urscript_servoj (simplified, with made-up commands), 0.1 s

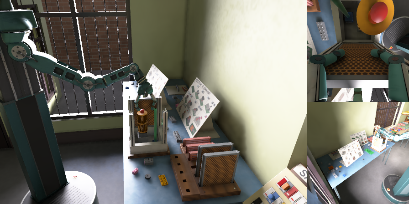R joints -52 49 60 -25 -77 -144, 481 440 968, 1 -1 -100, -97 -25 -1, 62, tips 0 -46 152, 40 23 153, -23 13 150. Torso joints 709. Base. Camera 1205 -439 1565, -54 72 -44, 80 60 -1
servoj([-0.9100, 0.8538, 1.0540, -0.4278, -1.3438, -2.5174])
rq_move(147)
set_thumb([0.000, -0.046, 0.152])
set_index([0.040, 0.023, 0.153])
set_middle([-0.023, 0.013, 0.150])
set_torso([0.709])
set_base([0.000, 0.000, 0.0000])

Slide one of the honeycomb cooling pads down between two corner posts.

servoj([-0.9078, 0.8616, 1.0748, -0.4246, -1.3689, -2.5312])
set_thumb([0.000, -0.047, 0.152])
set_index([0.039, 0.023, 0.153])
set_middle([-0.024, 0.014, 0.150])
set_base([0.000, 0.000, -0.0003])
